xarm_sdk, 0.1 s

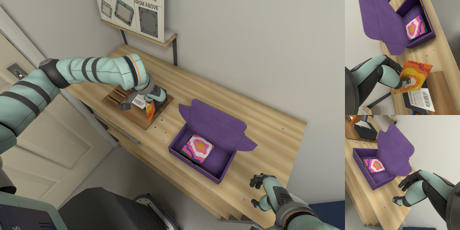R 447 -229 178, -7 12 -99, 88 48 0, 26, tips 13 20 105, 18 59 105, 3 58 105. L 472 183 181, -2 51 -86, -68 62 39, 1, tips 14 -29 104, 18 -43 105, 2 -42 105. Base. Camera 281 -133 646, 36 40 -84, 68 -73 -6
right.set_servo_cartesian([447.0, -229.3, 177.9, -179.9, -8.0, 118.5])
right.set_gripper_position(277)
right.move_thumb(12.6, 19.7, 104.7)
right.move_index(18.0, 58.8, 105.3)
right.move_middle(3.1, 58.2, 105.1)
left.set_servo_cartesian([471.9, 183.4, 180.9, 155.9, 19.5, -140.7])
left.set_gripper_position(8)
left.move_thumb(13.9, -29.2, 104.1)
left.move_index(17.6, -43.4, 105.4)
left.move_middle(1.8, -41.8, 104.8)
base.move(0.0, 0.0, 0.0)

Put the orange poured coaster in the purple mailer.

right.set_servo_cartesian([447.2, -229.6, 177.7, -180.0, -8.1, 118.5])
right.move_thumb(12.7, 19.7, 104.7)
right.move_index(18.3, 58.9, 105.3)
right.move_middle(3.1, 58.1, 105.6)
left.set_servo_cartesian([473.1, 130.9, 175.8, 151.9, 18.6, -149.5])
left.set_gripper_position(0)
left.move_thumb(16.5, -54.3, 92.1)
left.move_index(16.6, -26.7, 96.4)
left.move_middle(4.2, -35.3, 100.9)
base.move(0.0, -0.1, 0.0)
